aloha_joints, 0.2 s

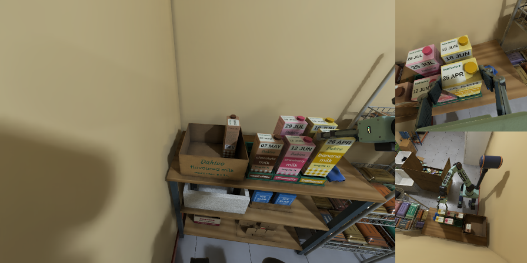R joints -51 -43 -75 110 -28 40 -19, 438 -331 241, 72 -4 -69, -5 -100 0, 88. Torso joints 179. Base. Head 4 35. Camera 8 140 552, 81 5 -58, 6 -100 0
[-0.884, -0.757, -1.315, 1.925, -0.497, 0.702, -0.328, 0.64, 0.179, 0.000, 0.000, 0.000, 0.063, 0.619]

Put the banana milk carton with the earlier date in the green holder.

[-0.884, -0.773, -1.318, 1.934, -0.496, 0.696, -0.337, 0.57, 0.180, 0.000, 0.000, 0.000, 0.063, 0.619]
